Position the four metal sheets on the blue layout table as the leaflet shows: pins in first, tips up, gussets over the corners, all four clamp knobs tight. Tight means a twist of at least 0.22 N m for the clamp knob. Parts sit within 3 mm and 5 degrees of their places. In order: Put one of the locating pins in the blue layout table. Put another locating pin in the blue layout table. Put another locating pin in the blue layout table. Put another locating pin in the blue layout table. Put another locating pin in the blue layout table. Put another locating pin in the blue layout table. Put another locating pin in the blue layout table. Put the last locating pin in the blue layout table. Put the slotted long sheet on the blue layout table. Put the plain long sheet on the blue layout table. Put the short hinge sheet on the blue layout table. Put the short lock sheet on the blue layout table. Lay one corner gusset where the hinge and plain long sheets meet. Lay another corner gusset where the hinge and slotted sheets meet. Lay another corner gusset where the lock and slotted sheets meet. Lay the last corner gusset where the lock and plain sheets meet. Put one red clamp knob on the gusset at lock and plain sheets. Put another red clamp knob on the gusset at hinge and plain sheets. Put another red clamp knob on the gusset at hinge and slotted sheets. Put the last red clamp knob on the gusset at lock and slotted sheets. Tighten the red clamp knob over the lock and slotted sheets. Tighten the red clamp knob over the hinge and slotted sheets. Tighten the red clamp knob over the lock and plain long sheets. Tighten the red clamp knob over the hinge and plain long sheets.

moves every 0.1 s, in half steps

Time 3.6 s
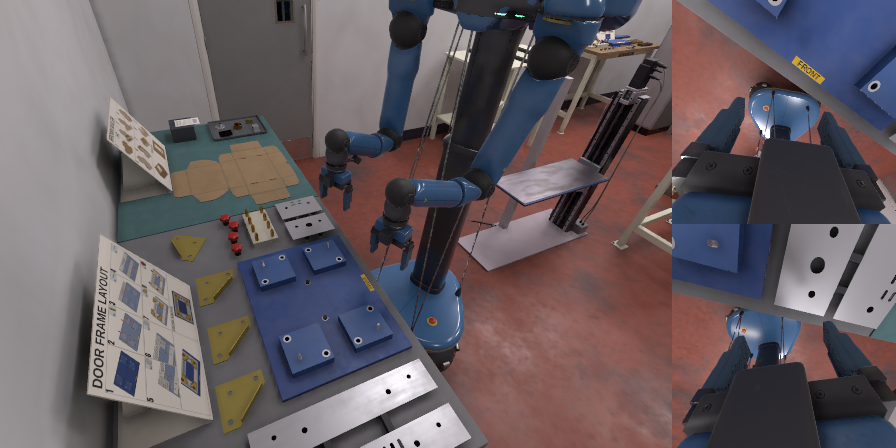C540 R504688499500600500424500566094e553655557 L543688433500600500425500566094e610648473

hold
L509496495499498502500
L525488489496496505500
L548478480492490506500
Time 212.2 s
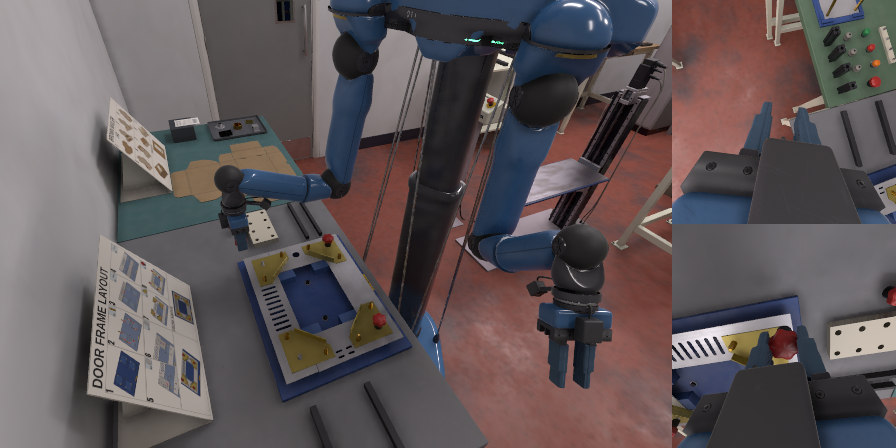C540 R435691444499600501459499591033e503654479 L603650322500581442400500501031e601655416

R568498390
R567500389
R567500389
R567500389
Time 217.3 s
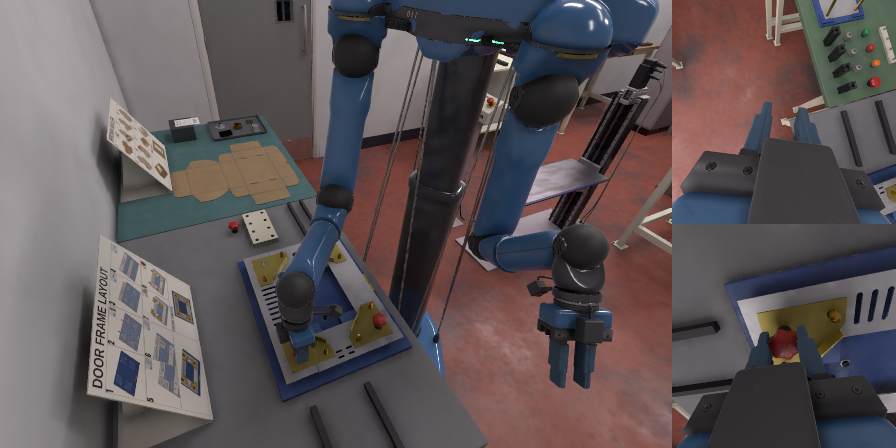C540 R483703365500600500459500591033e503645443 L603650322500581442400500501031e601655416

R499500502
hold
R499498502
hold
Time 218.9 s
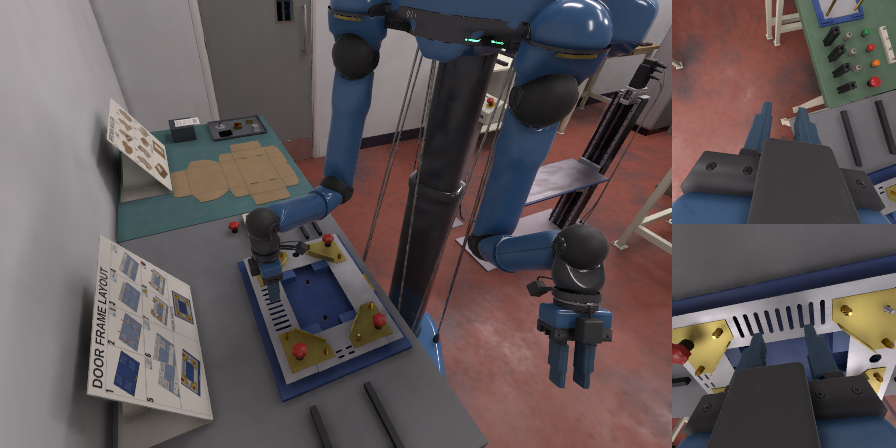C540 R460693408500600499459501591050e504654470 L603650322500581442400500501031e601655416

R440500609
R440502609
R439502611
R439502611
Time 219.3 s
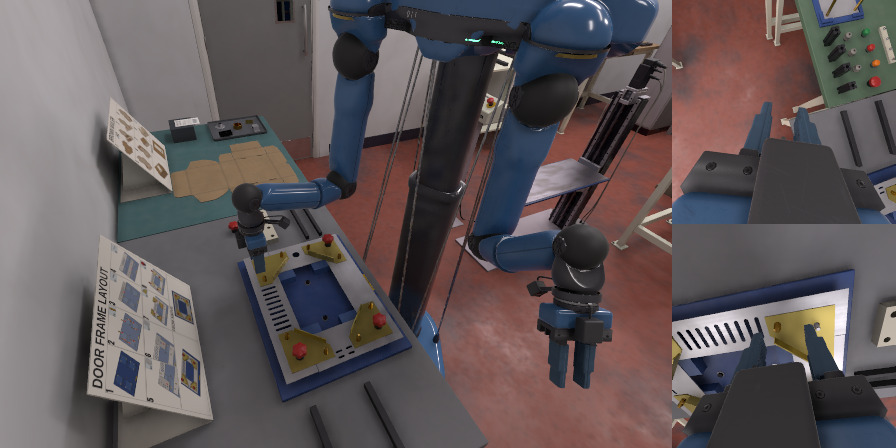C540 R447693432500600499459501591050e508655479 L603650322500581442400500501031e602655416

R439502611
R442502610
R442500610
R439500611
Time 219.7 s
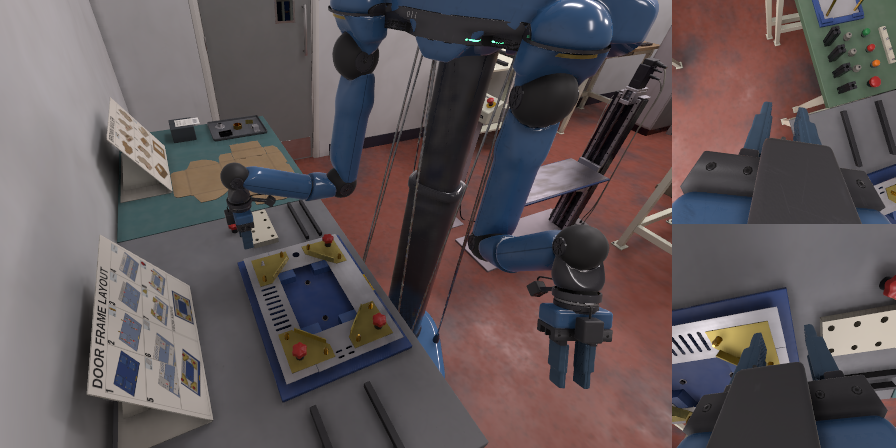C540 R434693456500600499459501591050e508655481 L603650322500581442400500501031e602655416

R439500611
R439500611
R439502608
R444508602
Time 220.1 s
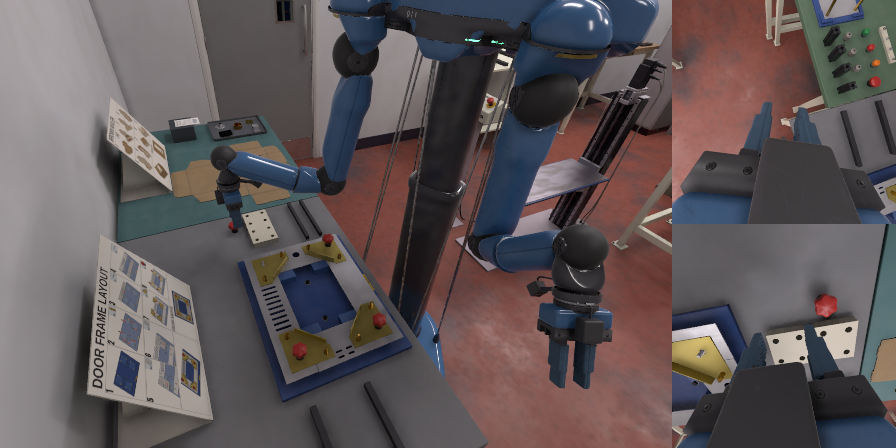C540 R421694480500600499459501591050e500654483 L603650322500581442400500501031e602655416

R453518588
R465534564
R477548540
R487548518
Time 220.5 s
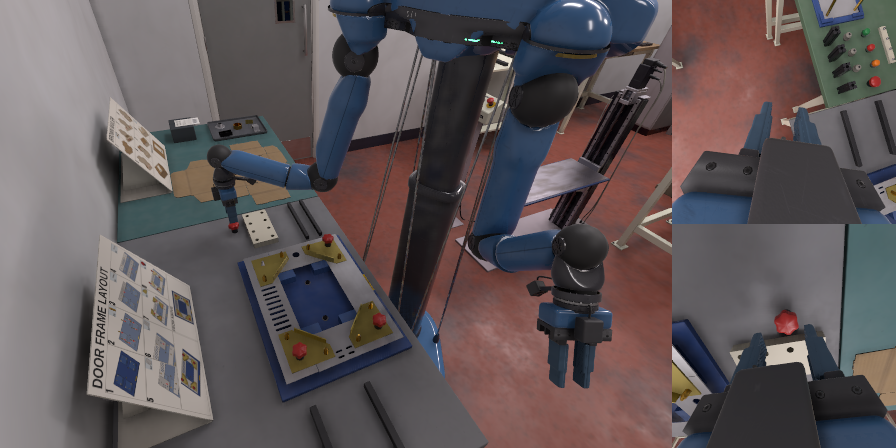C540 R414702492500600499459501591050e493653485 L603649322500581442400500501031e601655416

R496540505
R500522500
hold
R500500500
hold
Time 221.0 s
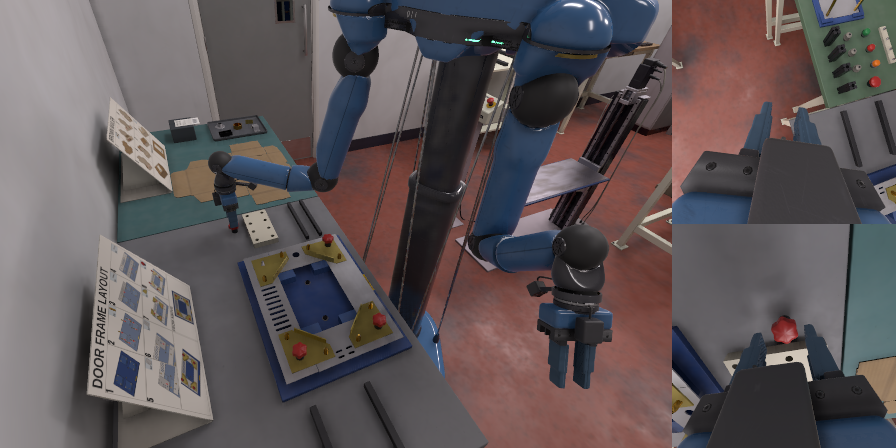C540 R414706492500600500459500591050e494653485 L603650322500581442400500501031e601655416

R500502500
R499516502
R499530502500498500500
R500534500
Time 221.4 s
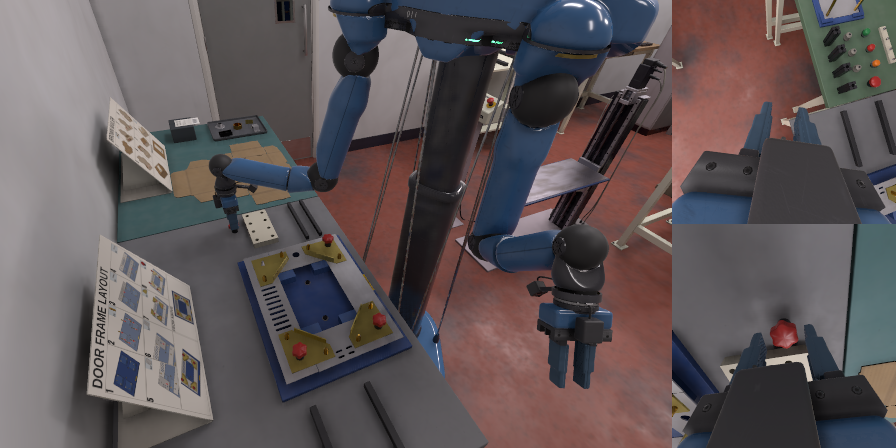C540 R414710492500600500459500591050e494653485 L603650322500581442400500501031e601655416

R502532501
R502520501
hold
hold
R500500500500500500460
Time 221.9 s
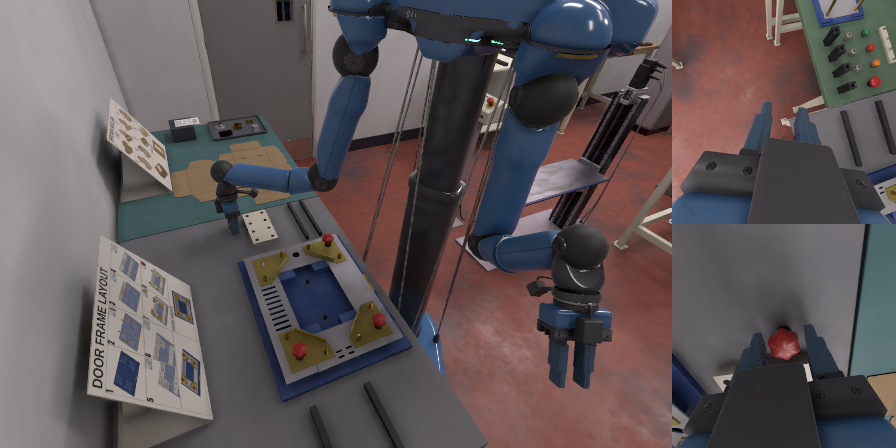C540 R414715492500600500459500591050e494653485 L603650322500581442400500501031e601655416

R500500500500500500460
R500498500500500500460
R500498500500500500460
R500500500500500500490
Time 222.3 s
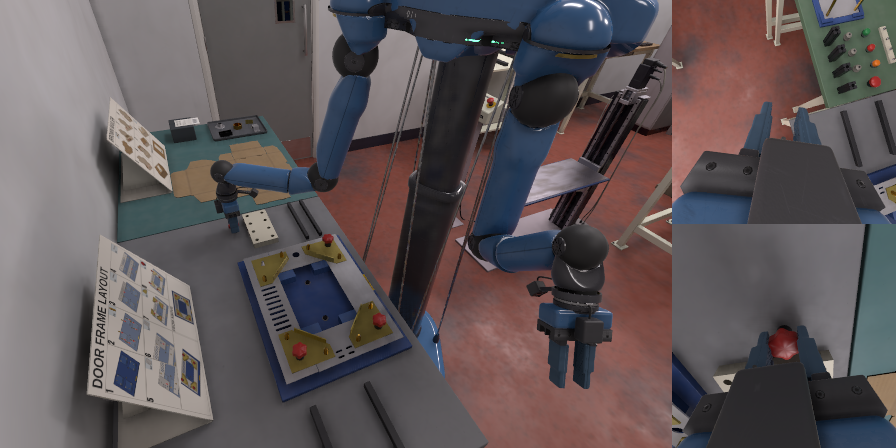C540 R414715492500600500459500591033e494653485 L603650322500581442400500501031e601655416

R500500500500500500490
R500500500500500500490
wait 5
R500480500
R501456498
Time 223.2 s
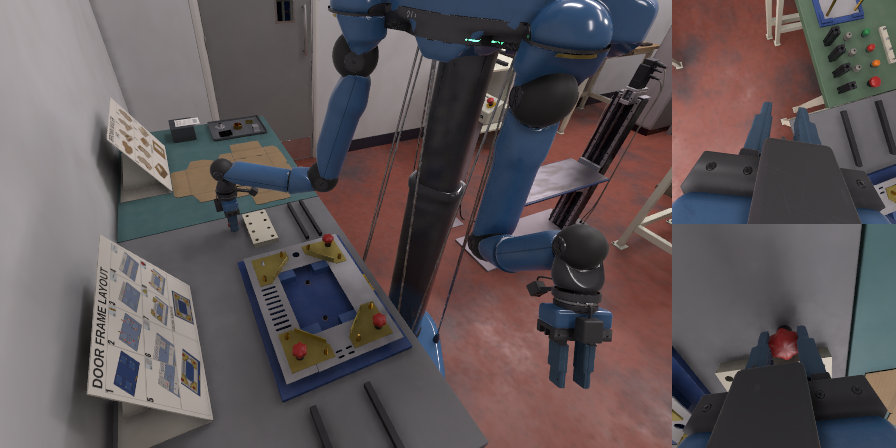C540 R414711492500600500459500591033e494653485 L603650322500581442400500501031e601655416

R504430495
R509412489
R521416468
R538436445
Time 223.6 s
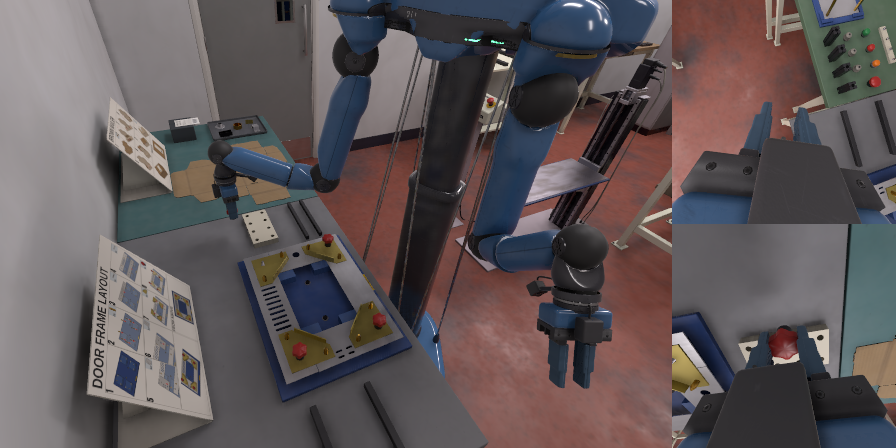C540 R418694487499600500459500591033e495653485 L603649322500581442400500501031e601655416

R555464421
R566486402
R573496394
R574500392
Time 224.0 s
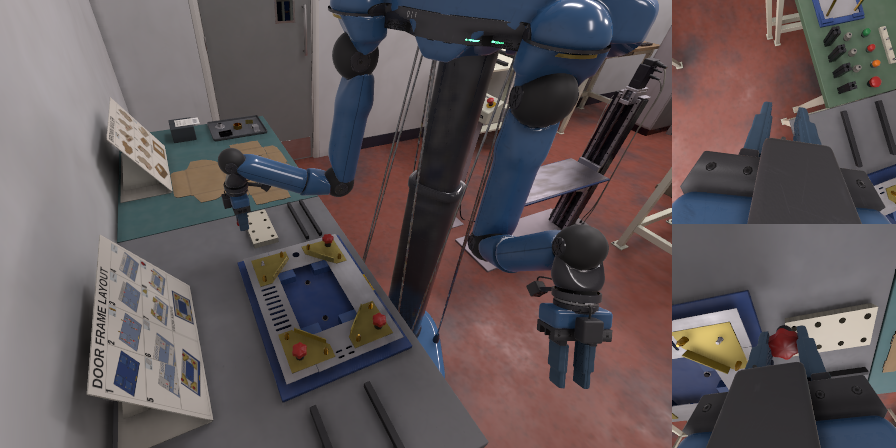C540 R432691466500600501459499591033e506655482 L603650322500581442400500501031e601655416

R574502395498502499500
R572506398
R559518416
R541530438
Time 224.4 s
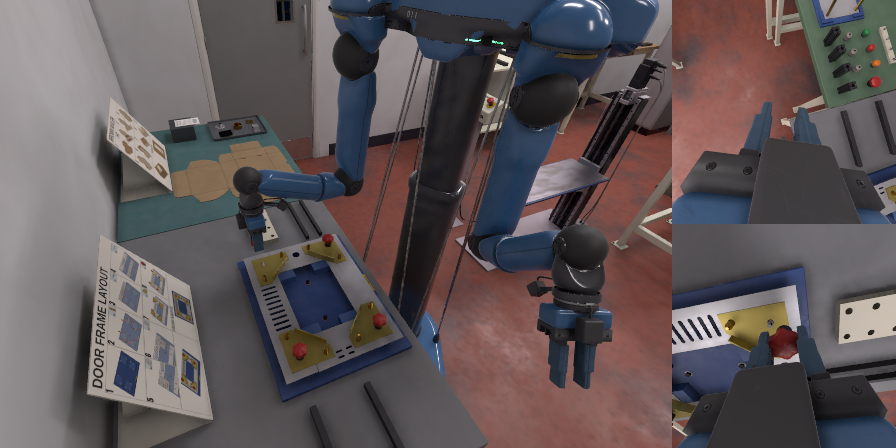C540 R446693446500600501459499591033e513655484 L603650322500581442400500501031e601655416

R525538464
R511538483
R504524495
hold
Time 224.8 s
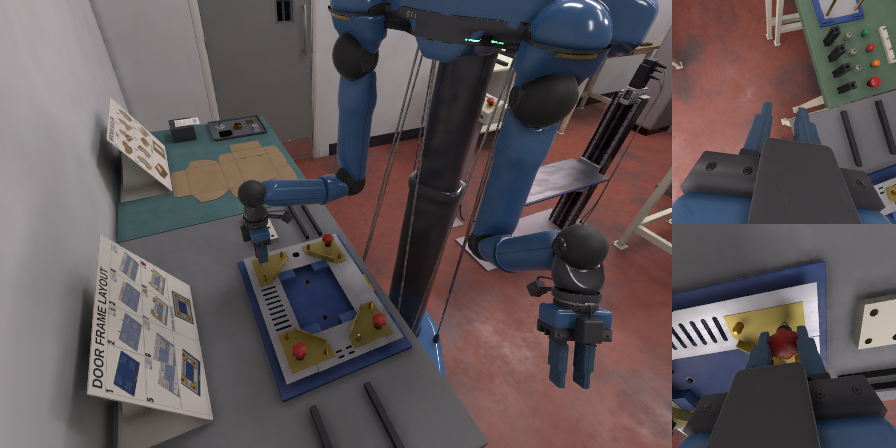C540 R449700443500600500459500591033e515655485 L603650322500581442400500501031e601655416

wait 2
R500500500
R499502502
R497504500
R499508502
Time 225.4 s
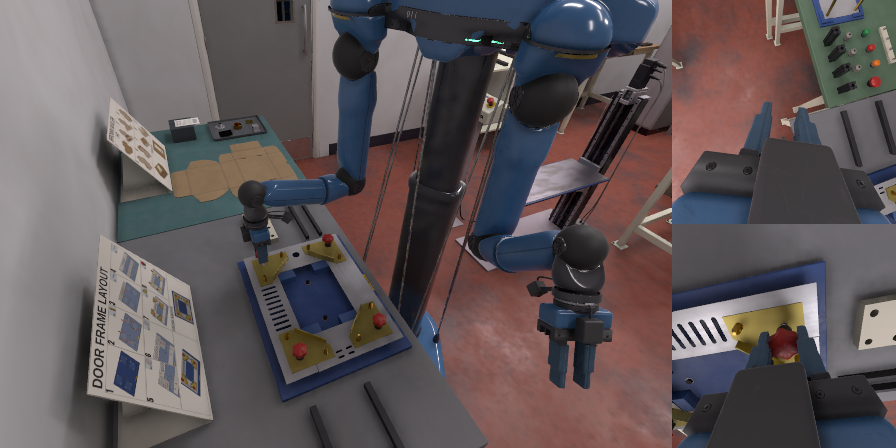C540 R448700443500600500459500591033e515655485 L603650322500581442400500501031e601655416

R500510500499500502500
R500510500
R500510500
R500512500
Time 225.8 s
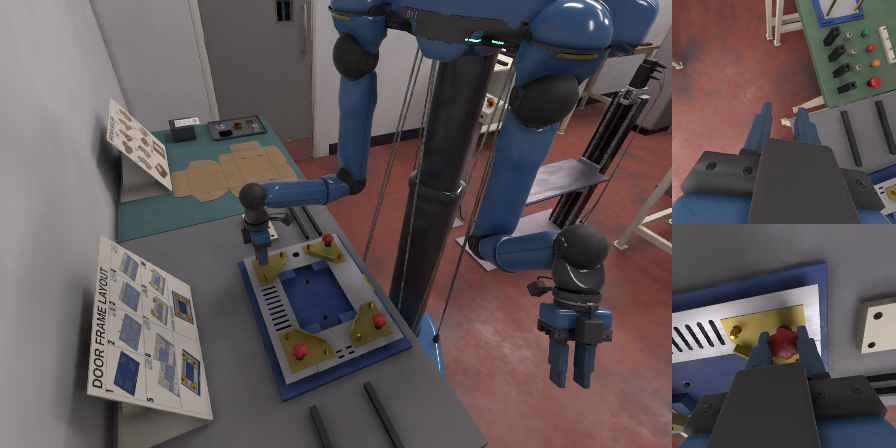C540 R448702443500600500459500591033e516655485 L603650322500581442400500501031e601655416

R500510500
hold
hold
hold
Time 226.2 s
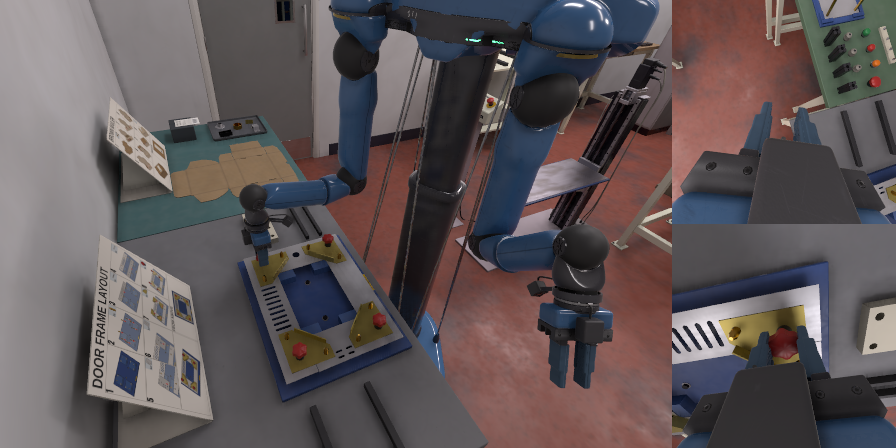C540 R449703443500600500459500591033e516655485 L603650322500581442400500501031e601655416

R497504500500500500517 L482506506503492500520
R497502500 L463514513506484499500
L435524524510474501500
L412532534513464503500
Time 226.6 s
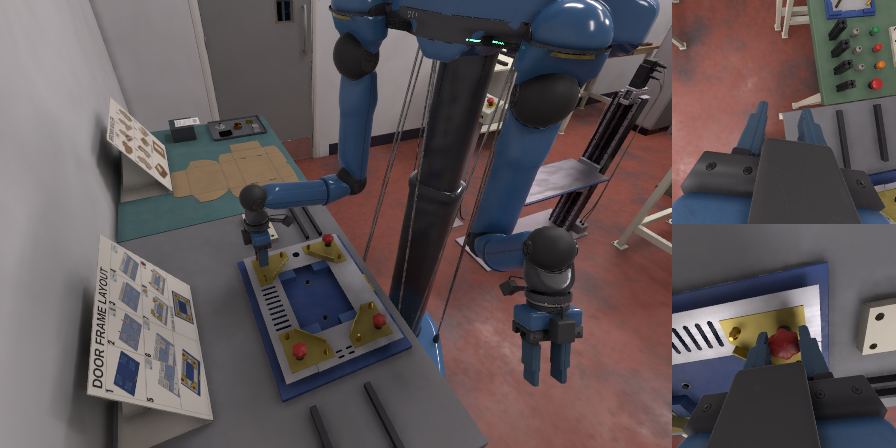C540 R448703443500600500459500591044e516655485 L593654326508584447401500485048e601655418

R500500500 L397538539516458503500
R500498500500498500500 L390542541516454506500
R500498500500486500500 L387542542510454516500
R500498500500472500500 L385544542504454524500
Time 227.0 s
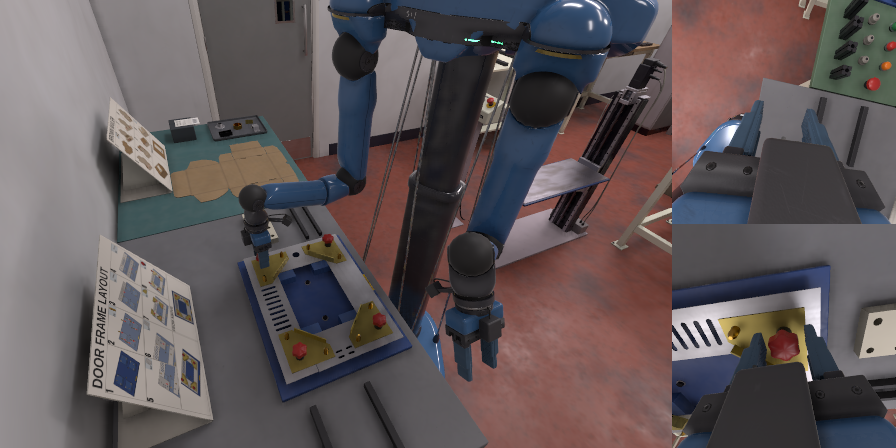C540 R448703443500600500452500588050e516655485 L568663335518589459413495452051e597655414

R502498501500450500500 L383542541503454528500
R500498500500428500500 L380542541506454531500
R500500500500410500500 L379544542510456532500
R500500500500398500500 L379544542517458530500
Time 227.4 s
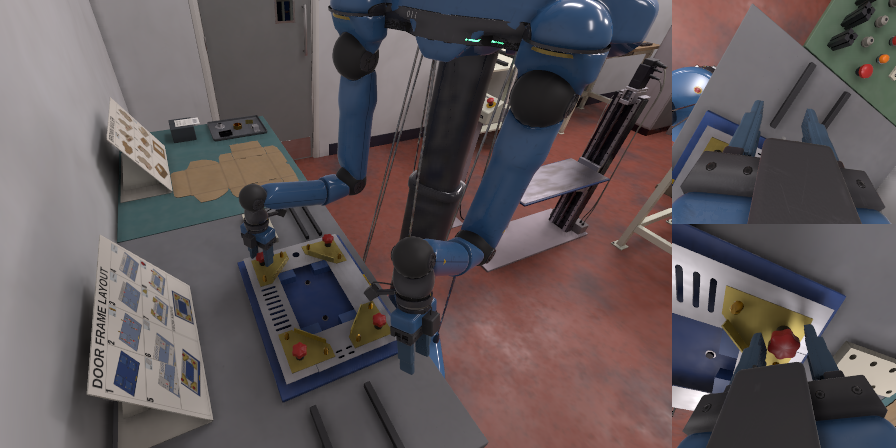C540 R448703443500600500411500546050e515655485 L541673345511594468437482424051e590654411

R500500500500392500500 L379544542521458525500
R500500500500390500500 L380542544523456519500
R500500500500388500500 L382542545525454510500
R500500500500388500500 L382540545527454505500
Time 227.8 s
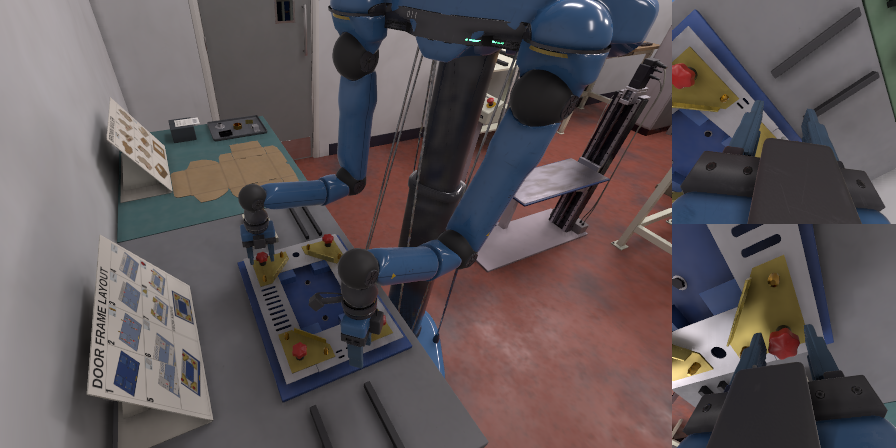C540 R448703443500600499407500464050e515655485 L515682354509599488469491405051e576650404

R500500500500390500500 L383540543522454505500
R500500500502390501500 L385540542514454509500
R500500500502390501500 L391536537508458512500
R502498501500392500500 L405532530503464515500
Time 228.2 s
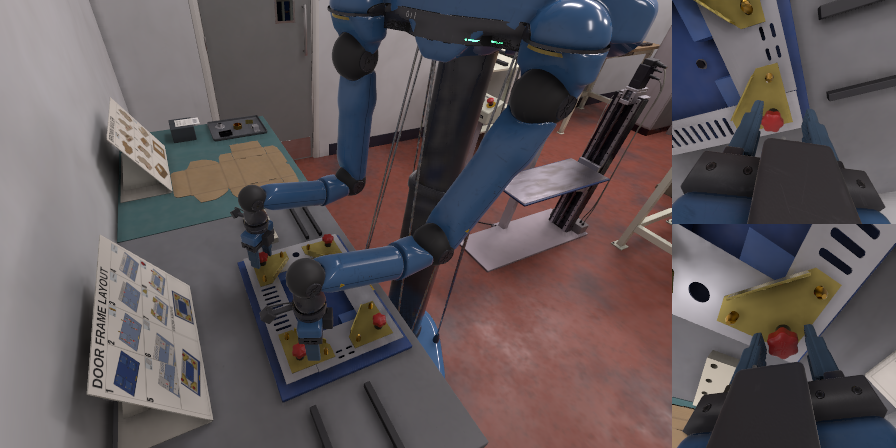C540 R448703443500600500466500406050e515655485 L490691363506600499502499400051e560642400

R502498501500404500500 L434526520501474514500
R500500500500420500500 L463518511501484508500
R500500500500440500500 L483508502501492506500
R500498500500462500500
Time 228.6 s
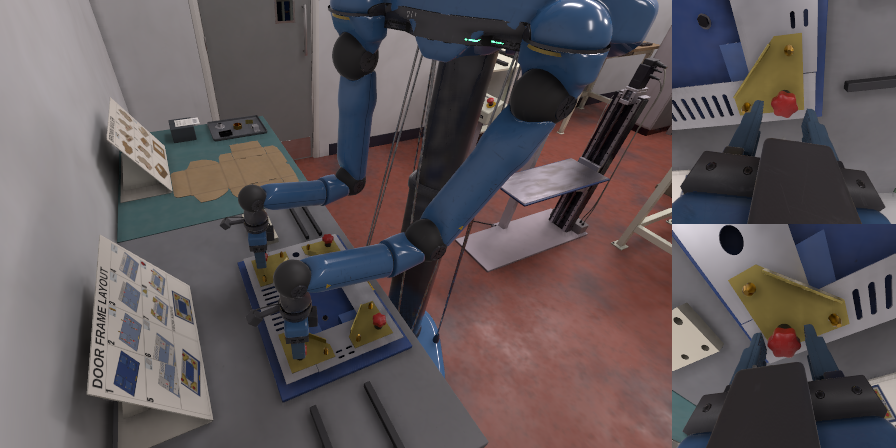C540 R448703443500600500520500402050e515655485 L483694365501600500513500401051e555639400

R500498500500482500500
R500500500
L500500500
hold
L500502500
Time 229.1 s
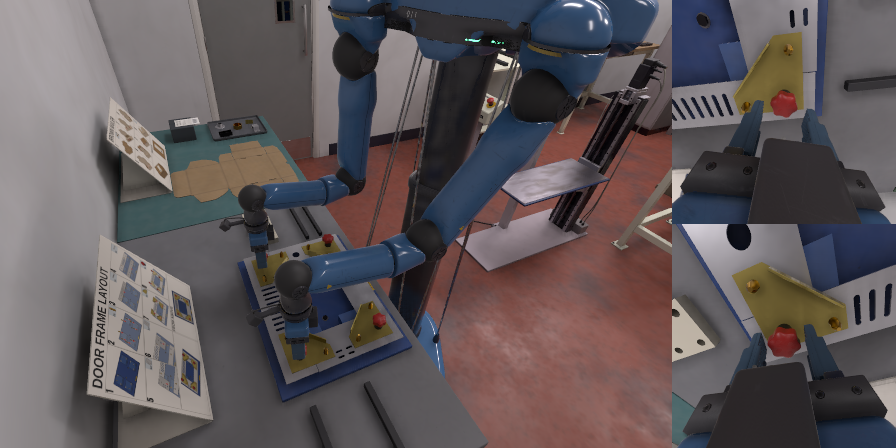C540 R448703443500600500524500403050e515655485 L483695365500600500513500401051e555639400

R502500501500494500500 L501516498500494500500
R503500500498488499500 L501532498500488500500
R503498500498486499500 L503538500500486500500
R502498501500494500478 L502534501500492500478
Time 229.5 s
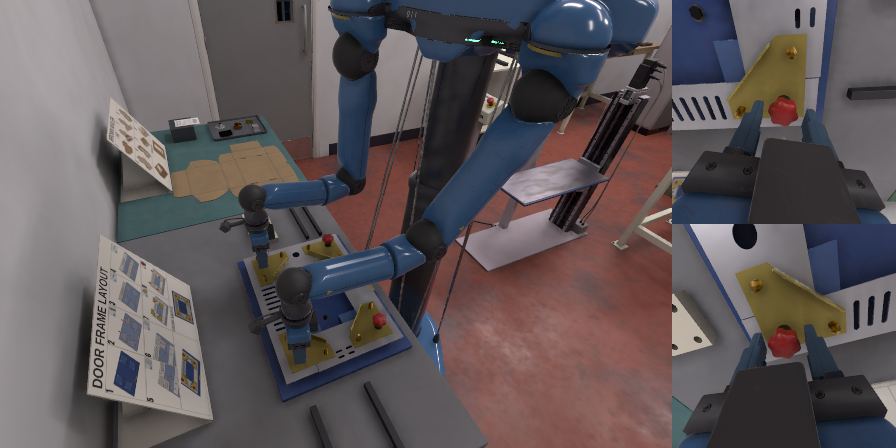C540 R449703443501600500532500405050e515655485 L483700365500600500520500402051e555639399

R502500501500530500500 L500520500500528500500
R500500500500568500500 L500506500500570500500
R500500500500596500500 L500500500500596500500
R500500500500610500500 L503500500500608500500
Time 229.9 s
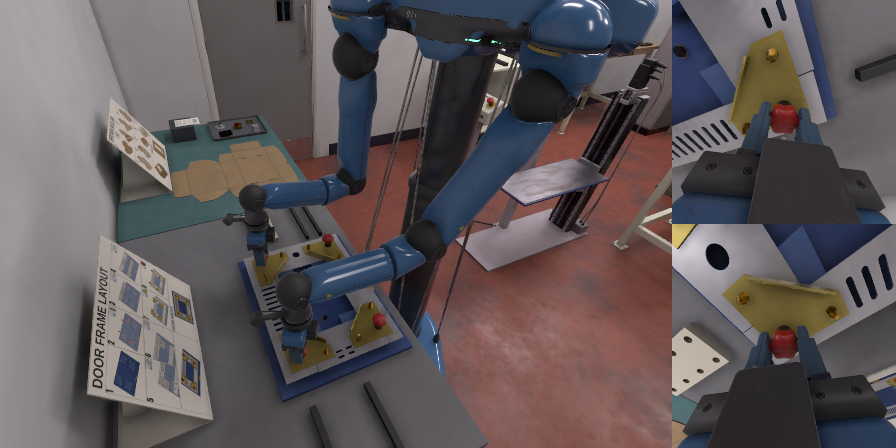C540 R449703443500600500487500401033e516655485 L483703365500600500475500403034e555639399

R500500500500614500500 L501500498500614500500
R500500500500614500500 L501500498500616500500
R500500500500614500500 L500500497500614500495
R500500500500616500500 L500500497500614500500
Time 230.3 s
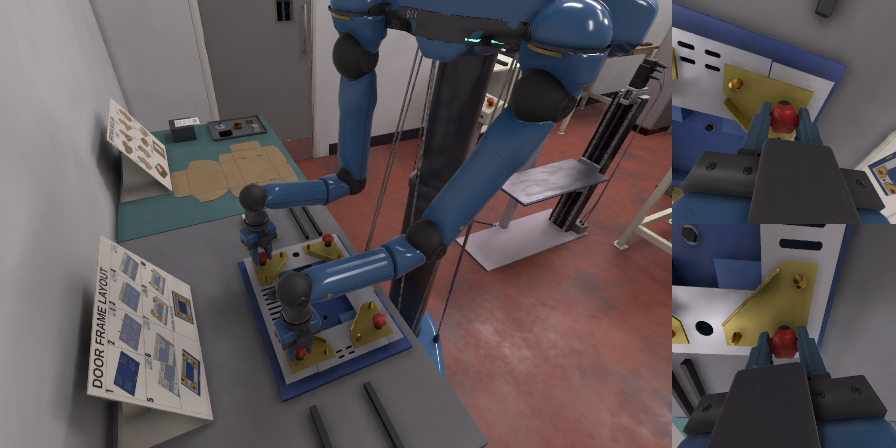C540 R449703443500600499415500447033e516655485 L483703366500600500410500457033e555639400

R500500500501616498500 L500500497500616500500
R502500501501614498500 L500500497500616500500
R502500501500614500500 L498500496500614500500
R502500501501616498500 L498500496500614500500
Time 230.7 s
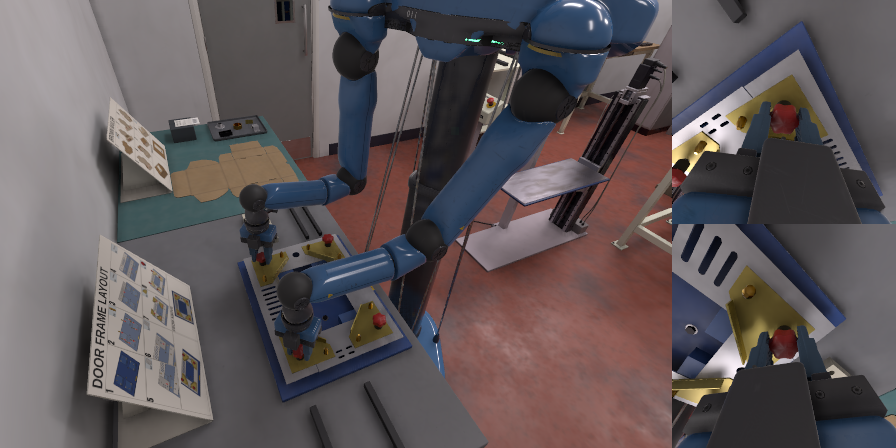C540 R449703443500600499405500532033e516655485 L484703366500600500410500543033e556640400

R502500501500616497500 L498500496500616500500
R502500501500614497500 L498500496500616500500
R502500501500614497500 L497500497500614503500
R502500501500616497500 L497500497500614503500
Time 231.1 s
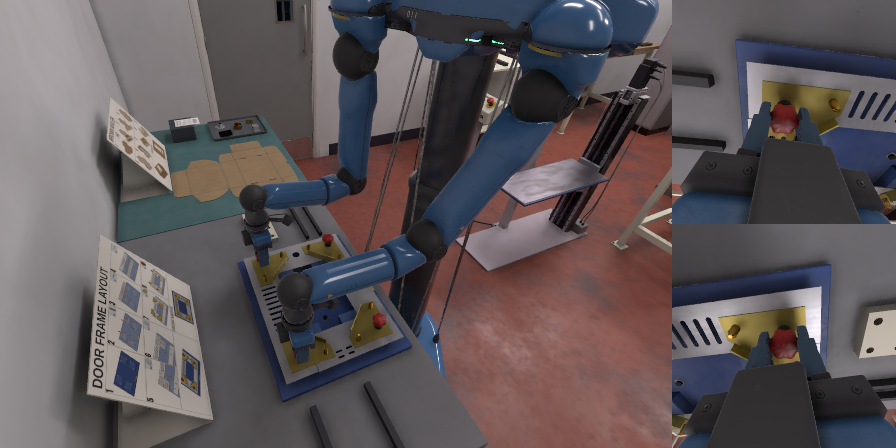C540 R449703443500600500464500593033e516655485 L484703365500600500476500597033e556640400

R502500501498616499500 L497500497500616500500
R500500500498614499500 L496500499500616500500
R500500500498614499500 L496500499502614501500
R500500500498616499500 L497500500502614501500
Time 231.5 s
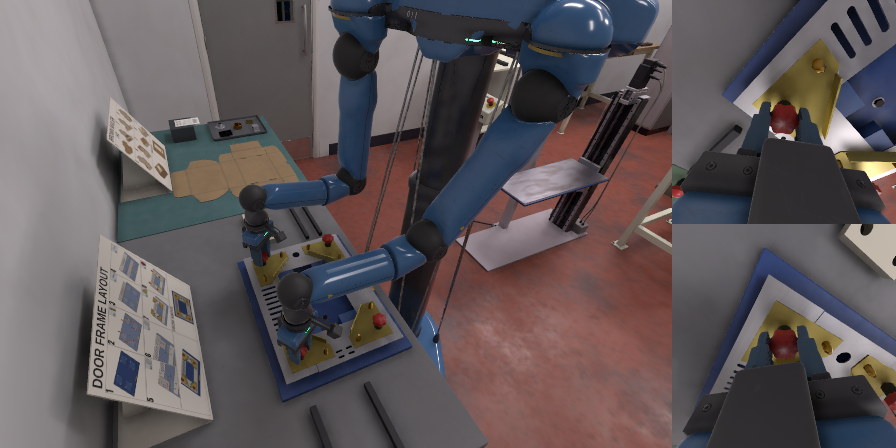C540 R449703443500600500550500587033e515655485 L484703365500600500560500580033e555640400

R500500500500616500500 L497500500502616501500
R500500500500614500500 L497500500500616500500
R500500500500614500500 L497500500500616500500
R500500500500616500500 L499500502500616500500
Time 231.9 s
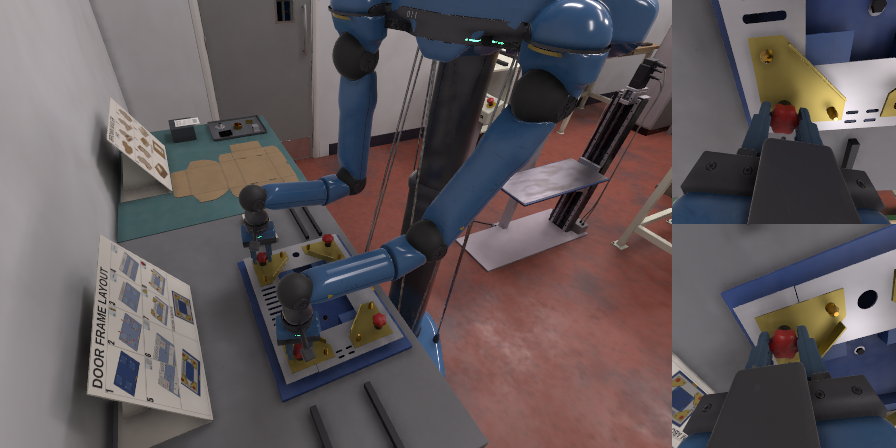C540 R449703443500600500599500516033e516655485 L484703365500600500600500504033e555640399

R500500500500616500500 L499500502500614500500
R500500500500610500514 L499500502500610500514
R500500500500590500513 L499500502500590500513
R500500500500558500500 L502500501500558500500
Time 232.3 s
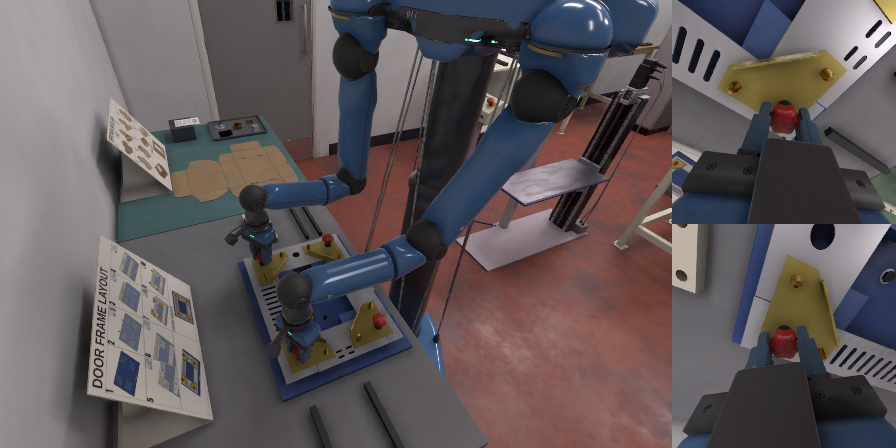C540 R449703443500600500580500440033e516655485 L483703365500600500572500431033e555640400

R500500500500498500500 L502500501500498500500
R500500500500440500500 L500500500500440500500
R500500500500406500500 L500498500500406500500
R500498500500390500500 L500498500500390500500
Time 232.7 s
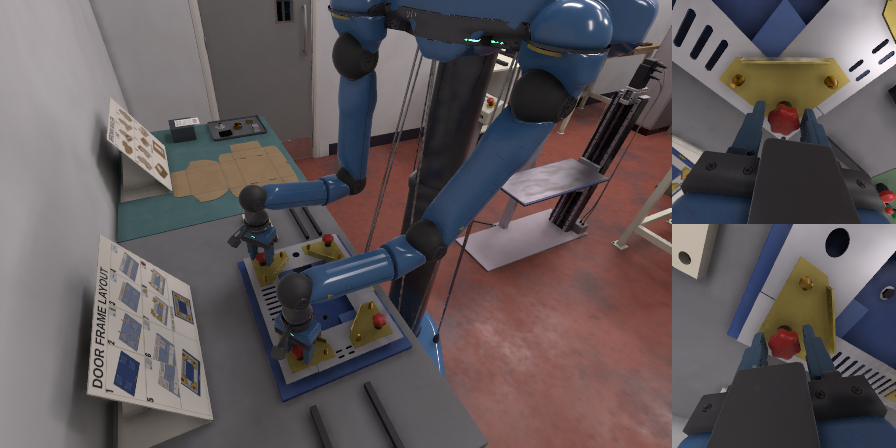C540 R449704443500600500595500469046e516655485 L483703365500600500591500458046e555640400

R500498500500386500500 L500500500500386500500
R502500501500386500500 L500500500500386500500
R502500501500384500500 L500500500500384500500
R500500500500384500500 L500498500500384500500
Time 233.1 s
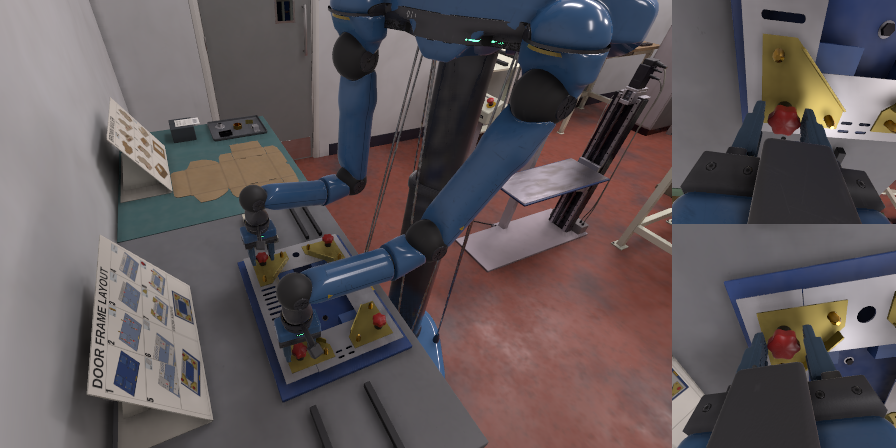C540 R449703443500600500584500554046e516655485 L483704365500600500590500544046e555640400

R500500500500386500500 L500498500500386500500
R500498500500386500500 L500500500500386500500
R500498500500384500500 L500500500500386500500
R500500500500384500500 L500500500500386500500
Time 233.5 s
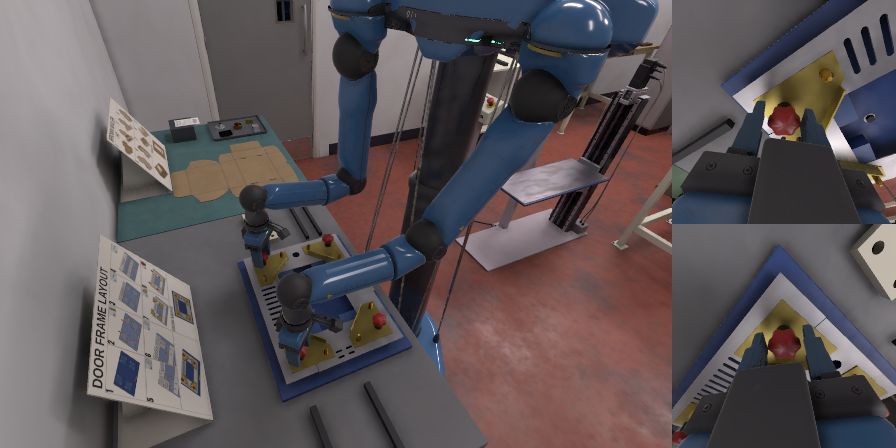C540 R449703443500600500512500599046e516655485 L483703365500600500524500597046e555639400

R500500500500386500500 L500500500500384500500
R500500500500386500500 L502500501500384500500
R500500500500386500500 L502498501500386500500
R500500500500386500500 L500498500500386500500
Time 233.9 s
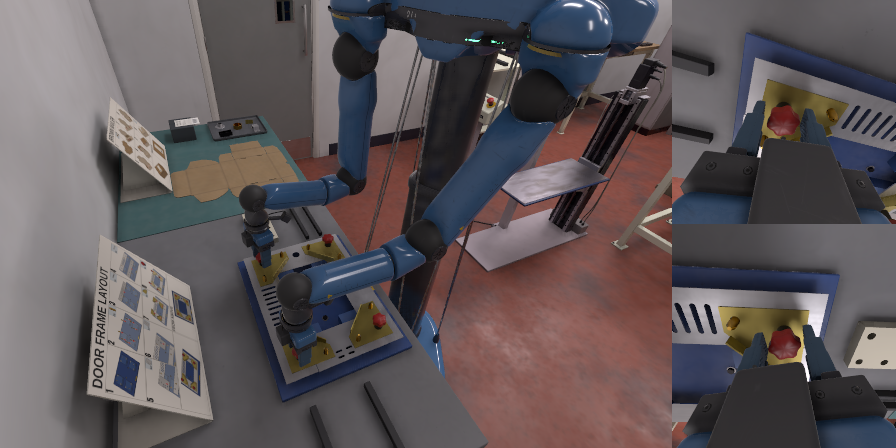C540 R449704443500600500431500572046e516655485 L483703365500600500440500580046e555640400

R502498501500384500500 L500500500500386500500
R502498501500384500500 L500500500500384500500
R500500500500386500500 L500500500500384500500
R500500500500386500500 L500500500500386500500
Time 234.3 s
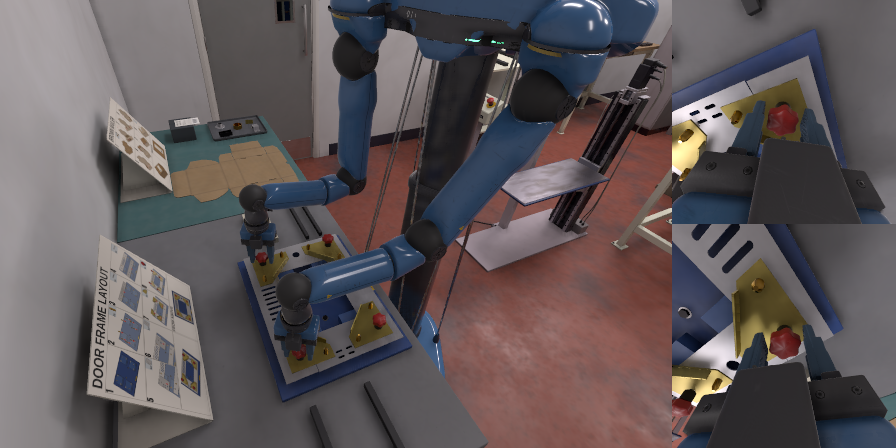C540 R449703443500600500400500492046e516655485 L483703365500600500400500503046e555639399

R500500500500386500500 L501500498500386500500
R500500500499386502500 L501498498500386500500
R500500500499386502500 L502498501500386500500
R502498501500384500500 L502500501499384502500
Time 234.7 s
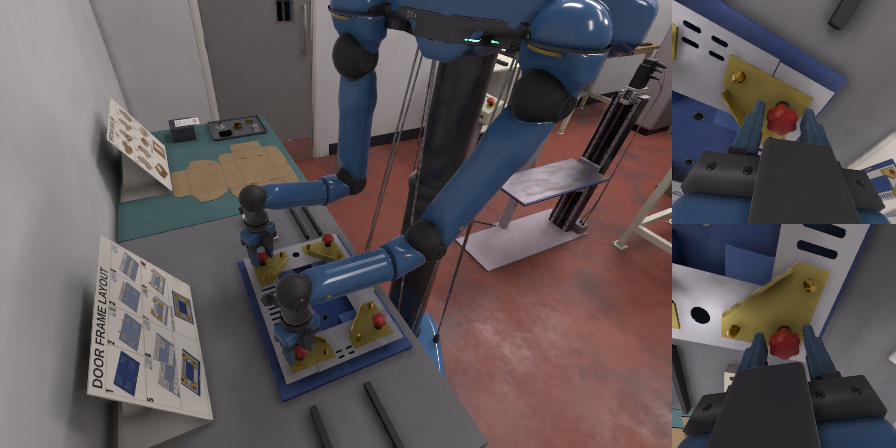C540 R449704443500600499443500418046e516655485 L483703365500600500434501425046e555639399

R500498500500384500500 L500500500500386500500
R500500500499390502482 L499500502500390500482
R500500500499410502500 L500500500500410500500
R500500500500436500500 L500500500500436500500
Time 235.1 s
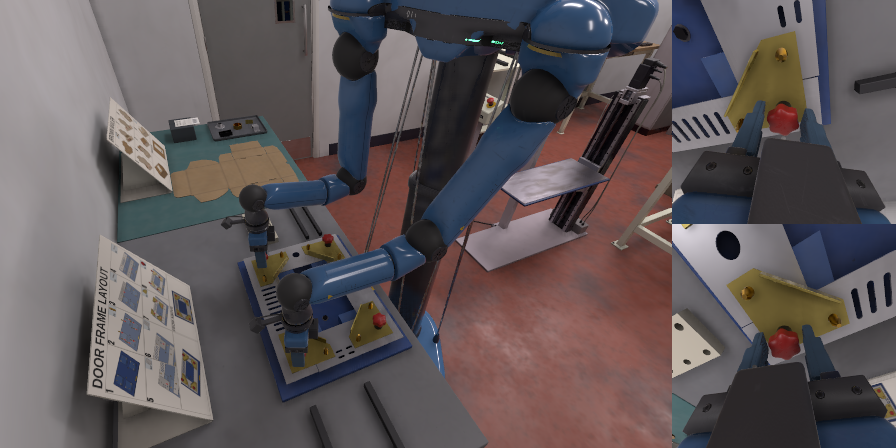C540 R449703443500600499520499402038e516655485 L483704365500600500508500400046e555640399

R500500500500466500500 L500498500500466500500
L500498500500488500500
hold
hold
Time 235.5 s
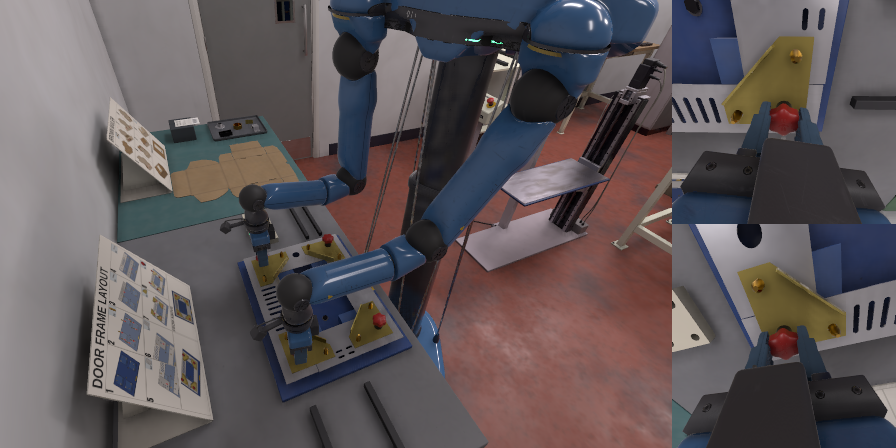C540 R449703443500600499534499406033e516655485 L483704365500600501524501403033e555639399

hold
hold
R500500500500536500500 L501498498498538499500
R500500500500574500500 L501498498500576500500
R500500500500598500500 L501498498500598500500
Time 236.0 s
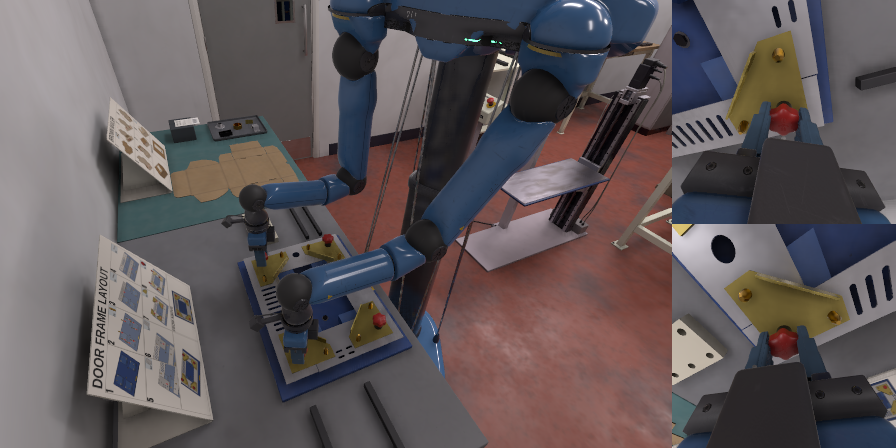C540 R449703443500600499498499400033e516655485 L483704365500600501486501401033e555639399

R500500500500610500500 L501498498499610502500
R500500500501614498500 L501498498499614502500
R500500500501614498500 L500498497500616500500
R500500500500614500500 L500498497500616500500
